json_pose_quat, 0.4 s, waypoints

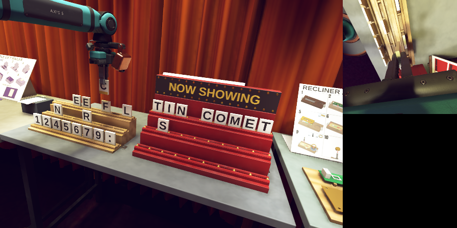R 516 -198 242, 1 1 -100, 98 -20 1, 7. Camera -261 -570 400, 94 9 -32, 12 -99 9
{"arm": {"position": [0.516, -0.198, 0.242], "rotation": [0.001, -0.775, -0.631, -0.006], "gripper": 0.007}}

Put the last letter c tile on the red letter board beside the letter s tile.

{"arm": {"position": [0.472, -0.359, 0.253], "rotation": [-0.002, -0.776, -0.631, -0.001], "gripper": 0.000}}
